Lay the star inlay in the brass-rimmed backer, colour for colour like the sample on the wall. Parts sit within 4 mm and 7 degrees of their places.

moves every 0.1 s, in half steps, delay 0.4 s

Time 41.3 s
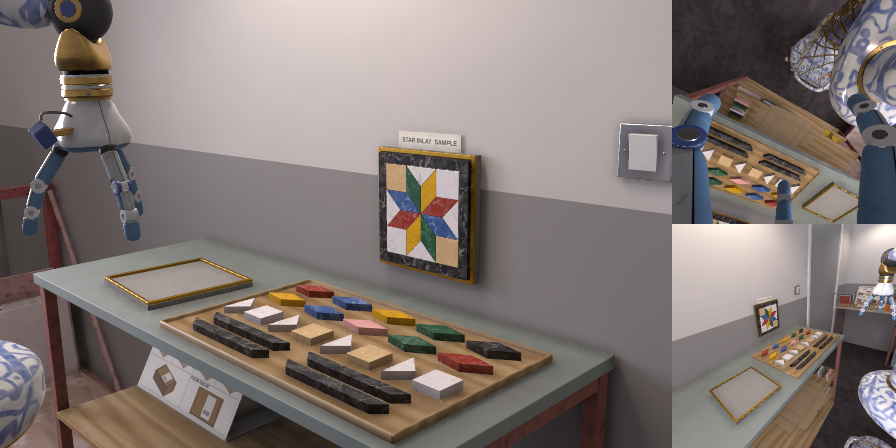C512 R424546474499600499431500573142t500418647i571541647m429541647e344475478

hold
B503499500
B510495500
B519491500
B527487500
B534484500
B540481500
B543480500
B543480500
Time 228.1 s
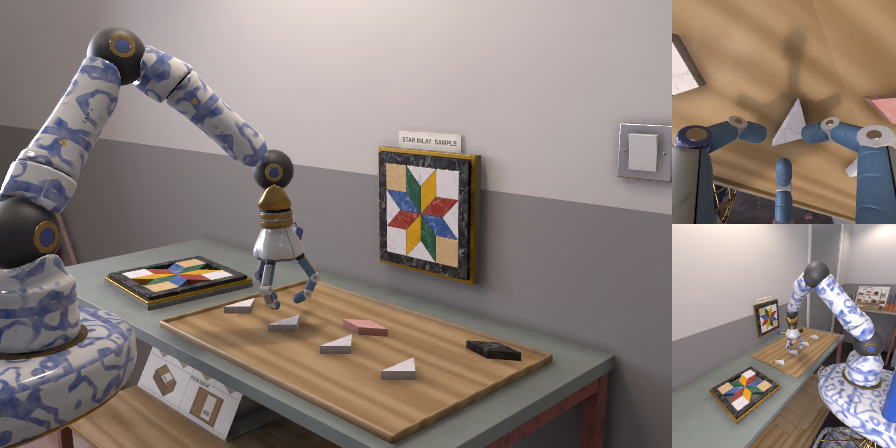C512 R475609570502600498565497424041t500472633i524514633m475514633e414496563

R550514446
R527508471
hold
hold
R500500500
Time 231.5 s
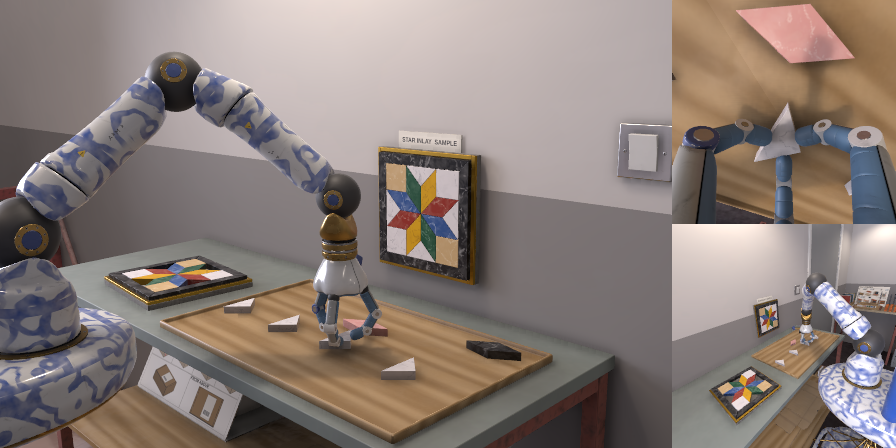C512 R498614545500600500567500426028t500478632i518511632m481511633e433504555

hold
hold
hold
hold
hold
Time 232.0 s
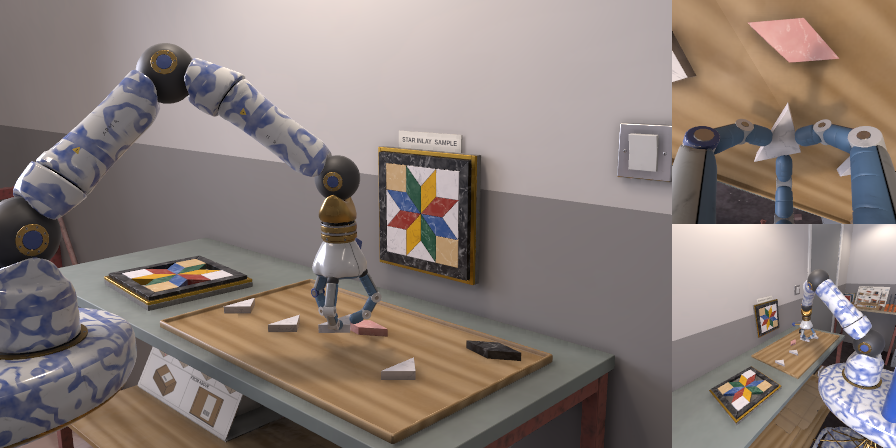C512 R498608545500600500567500425028t500478632i518511633m481511633e430502555

R498500501
hold
R500500500
hold
R497498503500498502500
R477496519501490502500
R454492539502482500500
R431490556502474500500
R420492572501468502500
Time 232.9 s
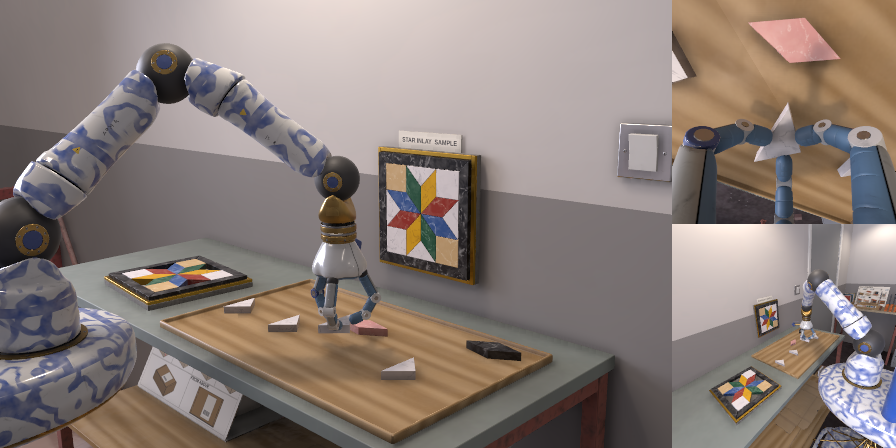C512 R498608545500600500567500425028t500478632i518511633m481511633e430502555

R414496577501466504500
R412496576501466504500
R412496576501464504500
R412496576501464504500
R412498576501466504500
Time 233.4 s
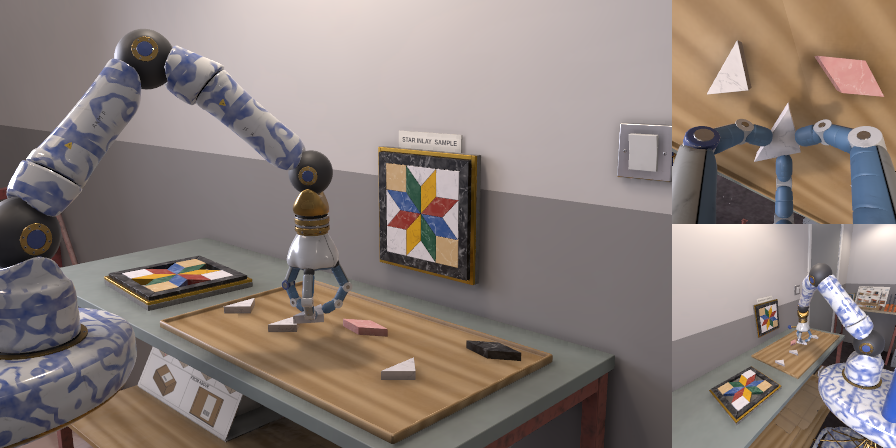C512 R482607559498600501582502443028t500478632i518511633m481511633e417494557

R412498576501466504500
R412498576501466504500
R412500576501466504500e461498518
R414502577501466504500
R412502576501466504500
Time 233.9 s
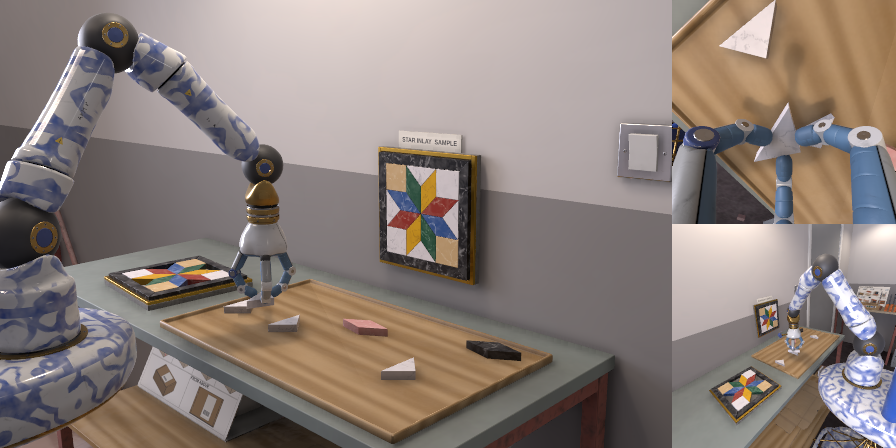C512 R457606580495600500596505473028t500478632i518511633m481511633e404488558

R412502576501466504500
R412502576499466504500t500505498i491496495m510495494
R412502576499466506500
R412504576499464506500
R414504577501464504500
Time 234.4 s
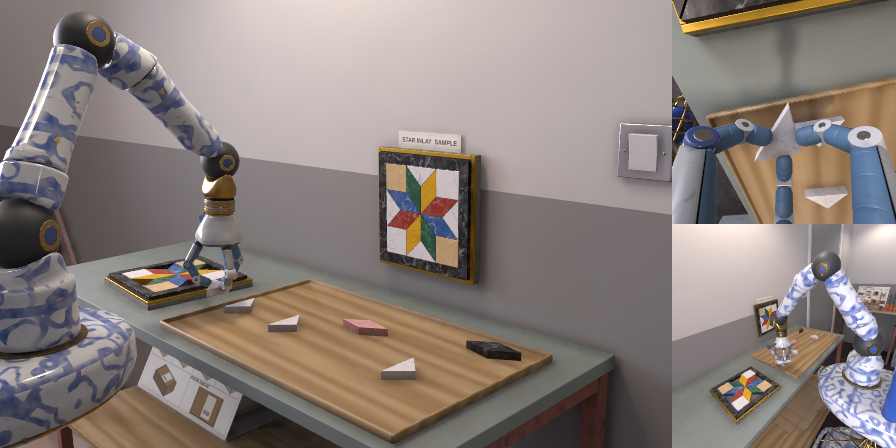C512 R433607601492600498600508506028t500478632i518511633m481511633e393488563

R412506576501466504500
R413508574499466504500t500507496i494494496m507493495
R417508573500468502500
R430508562500472502500
R446508545500480502500
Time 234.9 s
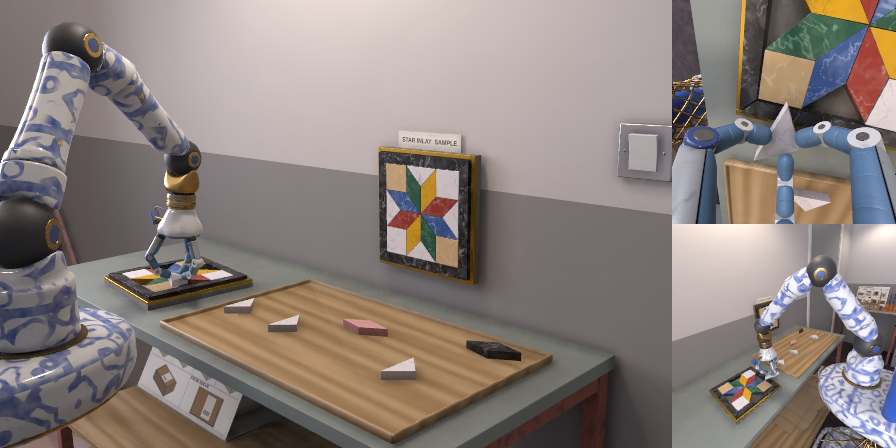C512 R409608622490599494592512538027t500477633i517512632m483512633e386493572

R474504525501490502500
R492500508
hold
Ri495494496m506493495
hold
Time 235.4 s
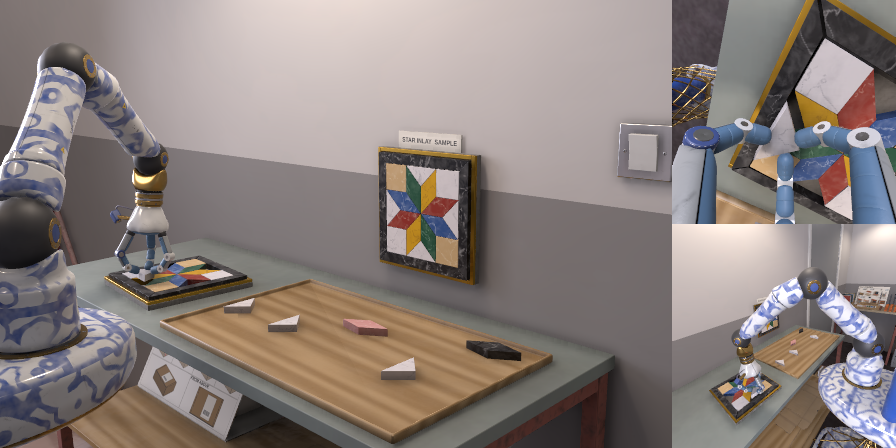C512 R391610638491599489579514559026t500477633i517511632m483511632e381501581

hold
hold
R502498499
Rt500508495i496493496
hold
hold
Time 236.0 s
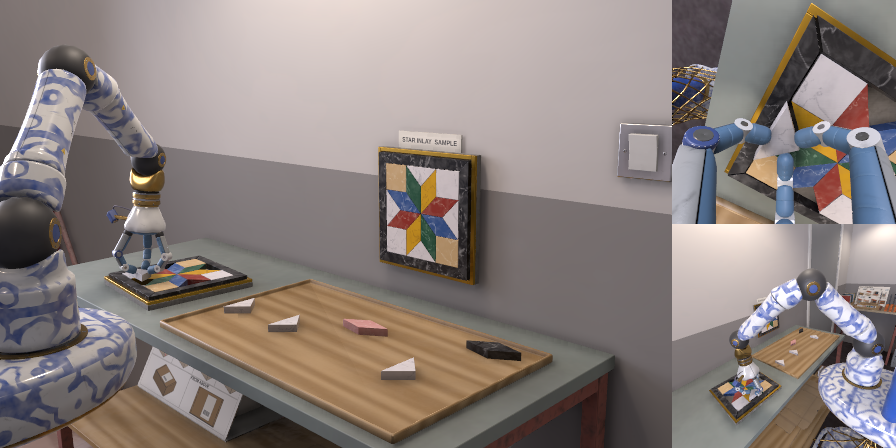C512 R390610638490599490579514560026t500477633i517511632m483511632e381501580

R502508500i496494497m505493496
R504516501
R503512503502500500500
R503506503502500499500
R502502499508500492500
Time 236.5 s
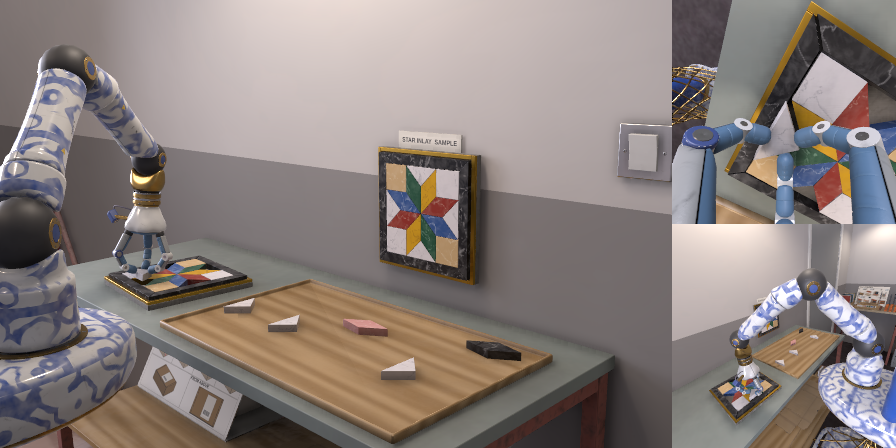C512 R391611638490599490579514560026t500477633i517511632m483511632e381501581

R499504498512500484500
R495504497512500484500i496494497m504492496
R497506497509500490500
R499504498503500495500
hold
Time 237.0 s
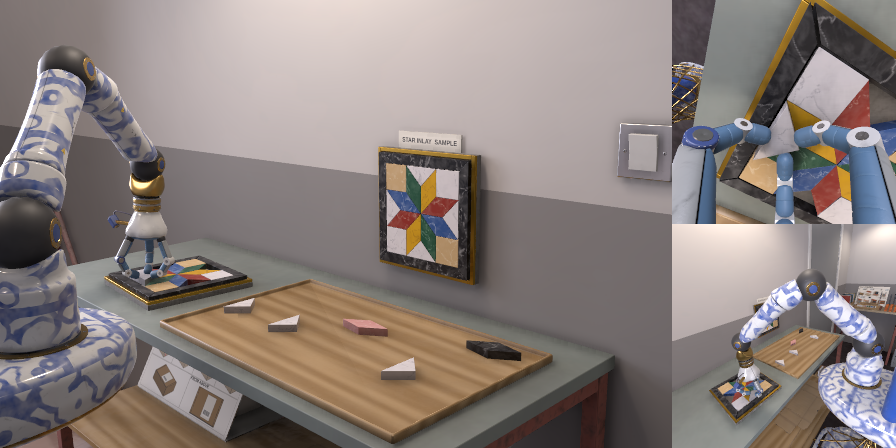C512 R392613638496600495579506560027t500477633i517510632m483511632e379500580

hold
hold
hold
hold
hold
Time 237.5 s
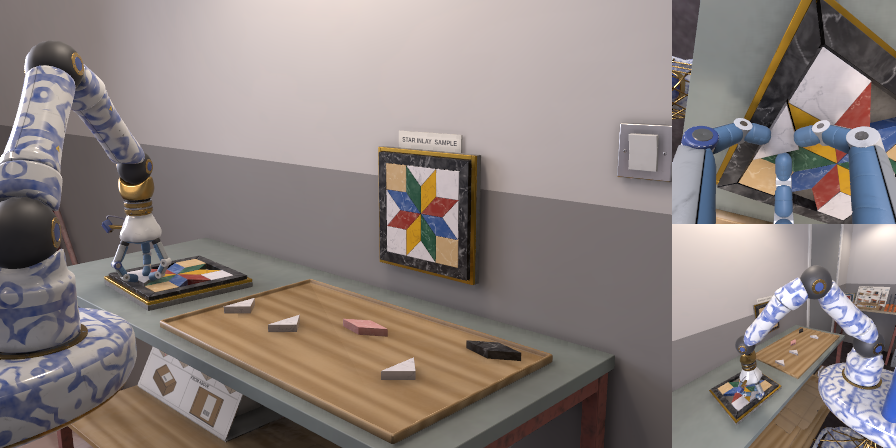C512 R391614638501600499580500561027t500476633i517510633m482510633e376499578

R498500500
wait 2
Rt500509494i497494497m505495496
Rt500507496i497495498m504496498
Rt500502498i499498499m501499499
Rt500499500i501500500m499500500
Rt500498500i501501500
Rt500497501i502501500m498501500
Rt500497500i505503500m496503500
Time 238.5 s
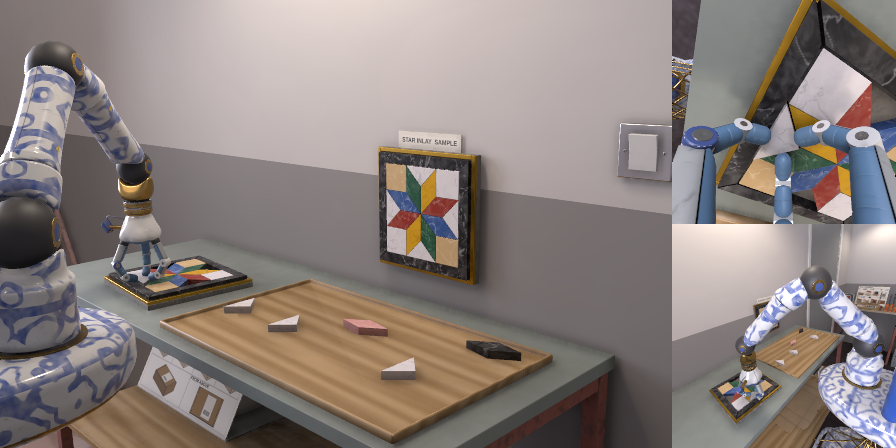C512 R391614638501600499580500561027t500477633i517510633m482510633e376499578

hold
Rt500500499
hold
Rm500501500
hold
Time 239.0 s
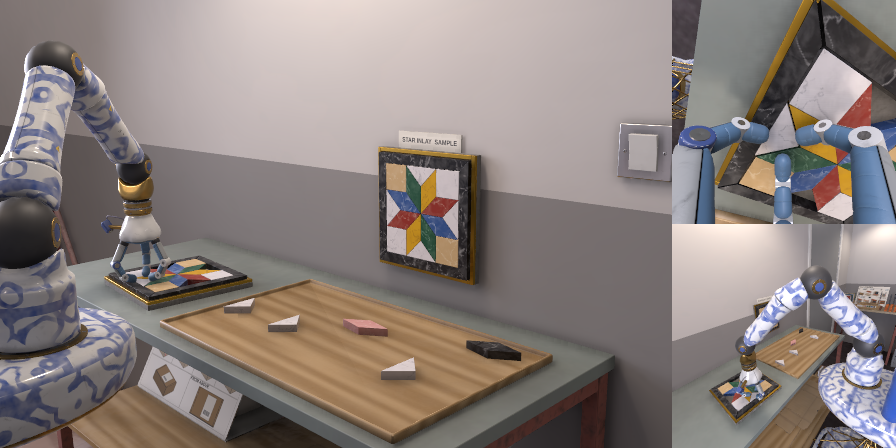C512 R391614638501600499580500561034t500473633i520512633m479511633e376499578

R500492500
R500482500
R500474500
R505468495500502500500t500498500i502501500m498501500e493488486
R524476477500508500500
R547486458500514500500m498501500
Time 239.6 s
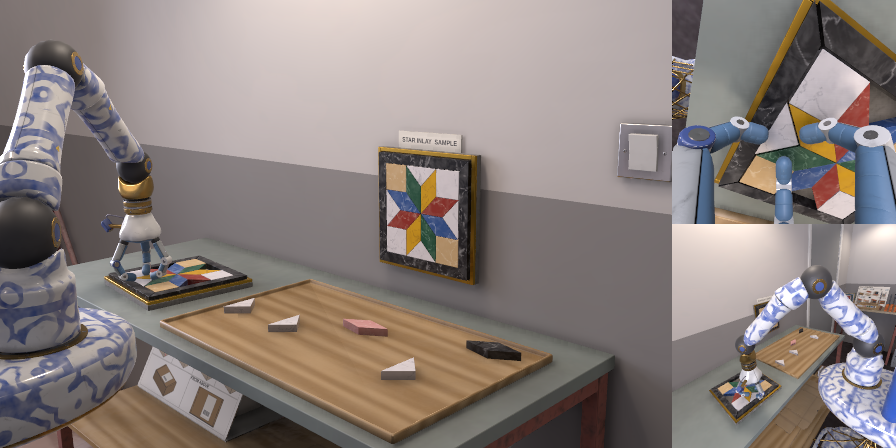C512 R391612638501600499580500561036t500474632i523513633m478513633e376498578

R572492437500522500500
R586494423500528500500
R591496417498530500500
R592498415498530500500
R591498417498530500500
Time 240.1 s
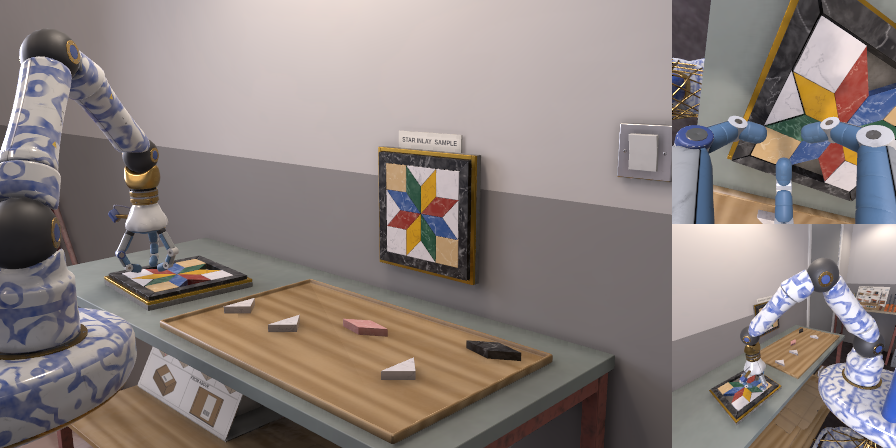C512 R398607632501600500584499554040t500472632i524514633m476514633e377494573

R589500416498528500500
R591500417500528500500
R591500417500530500500
R591500417498530500500
R591502419498528500500
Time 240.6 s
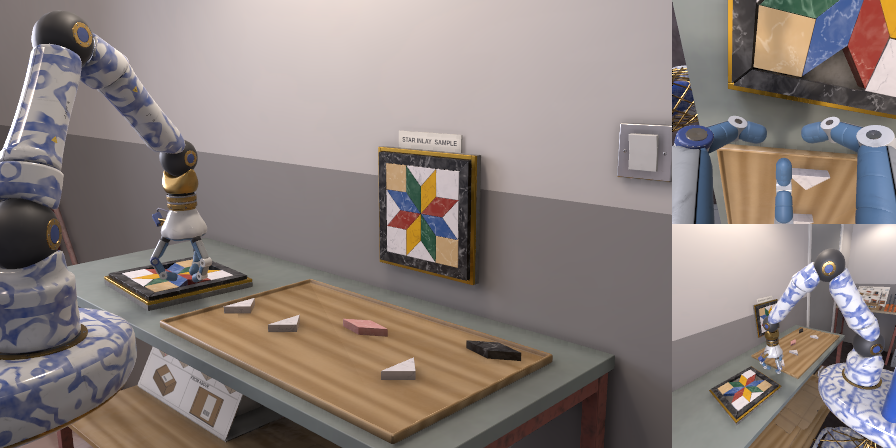C512 R425607607500600499597500526041t500472632i524514633m475514633e389487562

R589504416498528500500
R591504417498530500500
R591502417498530500500e544514498
R591504417500530498500e548516499
R591504419500528498500
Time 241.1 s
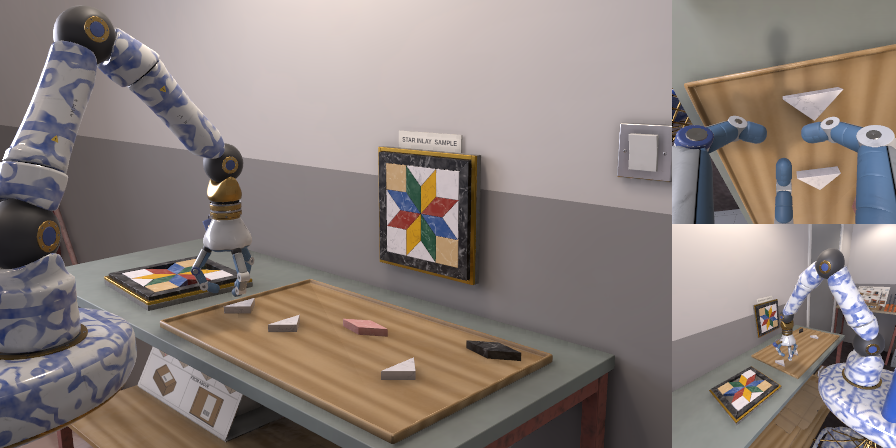C512 R447607586499600499600501501041t500472632i524514633m475514633e398486558

R589506416498528500500
R589506416498530500500
R591506417500530498500
R589508416500528498500
R589508416500528498500
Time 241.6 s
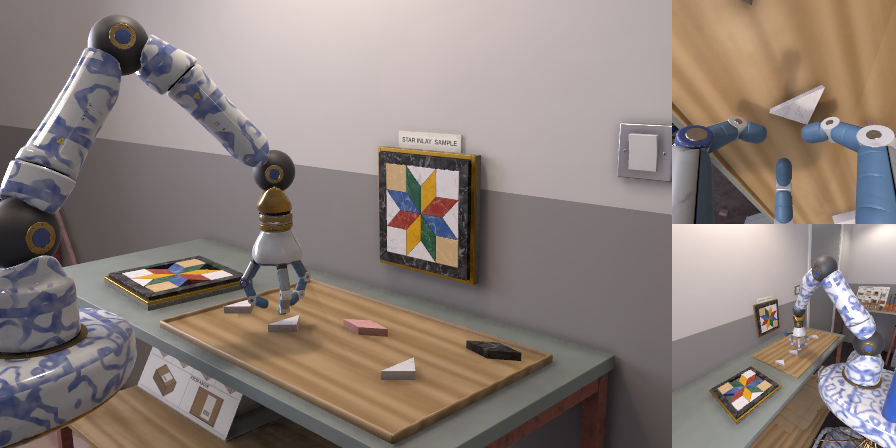C512 R472608563499600499596501473041t500472632i524514633m475514633e412490556

R591508419499530498500
R591508417499530498500
R591510417500528498500
R589512420500528498500
R573512433500524498500
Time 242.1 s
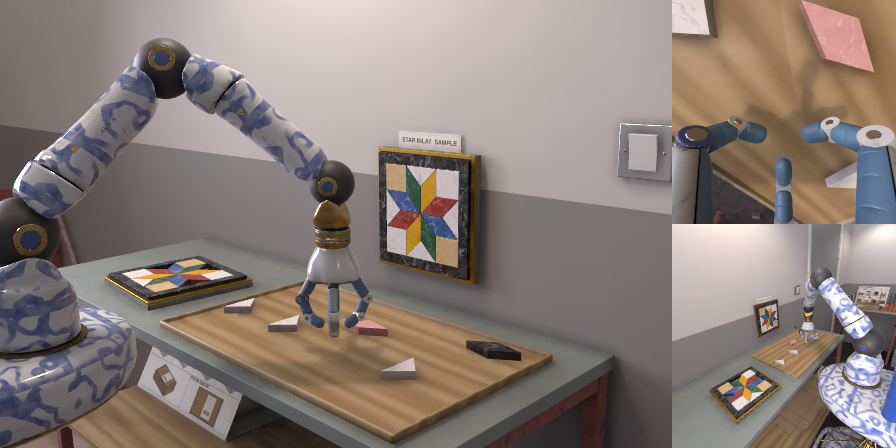C512 R498610541498600500585501447041t500472632i524514633m475514633e430500551

R554512453500518498500
R528506476
hold
R500500500
hold
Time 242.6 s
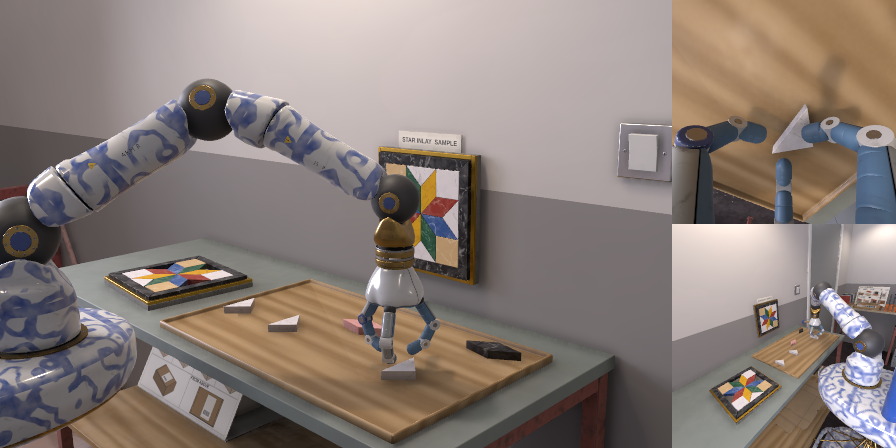C512 R521613519498600500568501426041t500472632i524514633m475514633e451519539

R500502500
R500510502
R501520502498502500500
R502520500
R500512500
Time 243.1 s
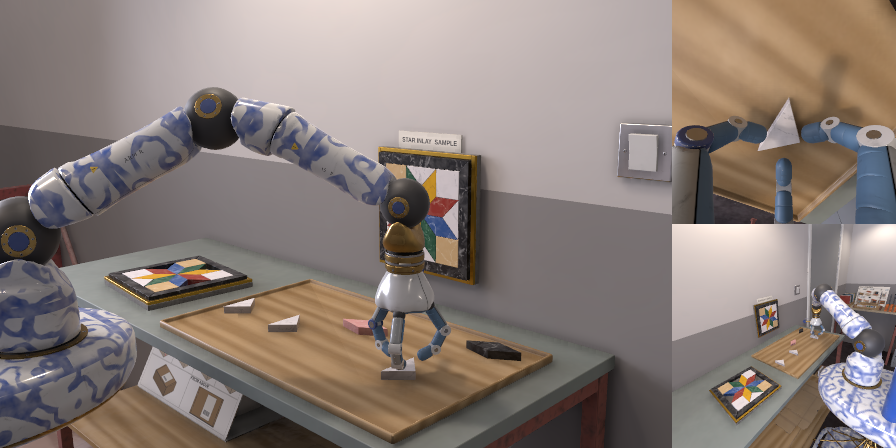C512 R522614518499600500567501426041t500472632i524514633m475514633e451519539

hold
hold
Rt500504500i497498500m503499500
Rt500506500i495497500m505497500
hold
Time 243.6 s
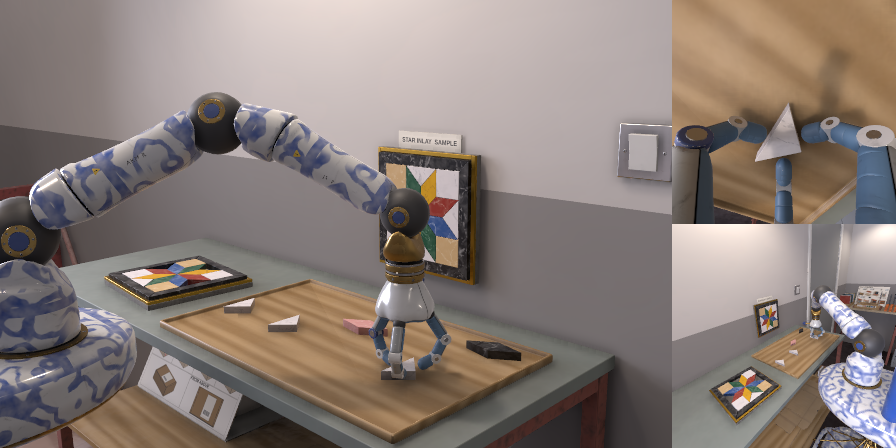C512 R523618518499600499567500425041t500472632i524514633m475514633e452521539

Rt500503500i495497500m505497500
Rt500502500i495497499m505497499
Rt500499500i499500499m502499499
Rt500500499i497498498m503498498
Rt500502498i495497497m505497497
Rm504498497
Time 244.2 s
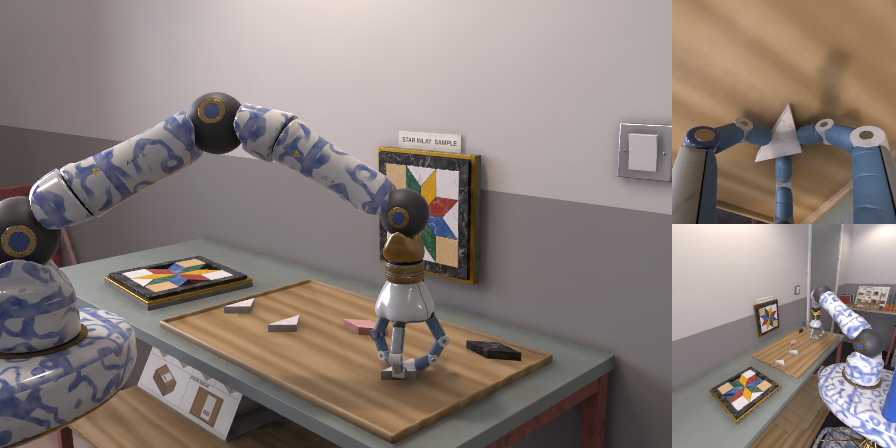C512 R523618518499600499567500425030t500477632i520511633m480511633e452521539

Rt500504498i494497497m506497497
Ri494496497
Rt500505498i493496496m507496496
Ri492495496m508495496
R500496500i491495495m509495495
R500490500
R500480500
R500470500
R500462500
R500460500
R500474500
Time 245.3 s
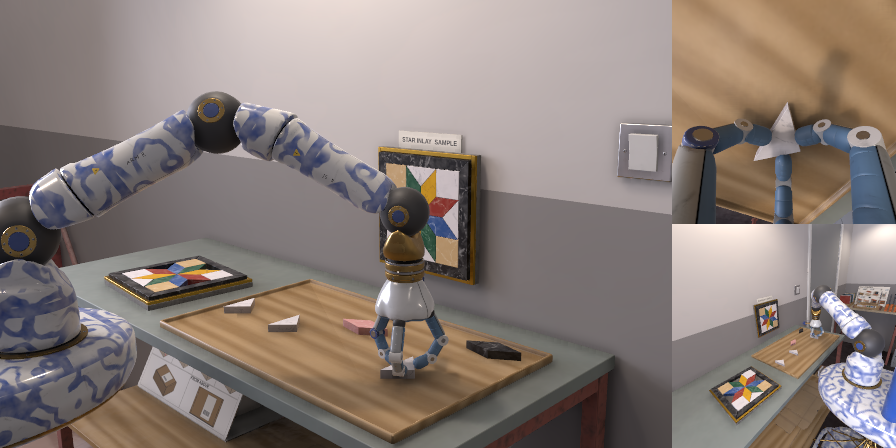C512 R523616518499600499567500425027t500477632i518510633m482510633e452520539

R500490500
hold
hold
R481496520502484500500e486486517
R461494544502468500500t500506497i492494495m508495495e471468528
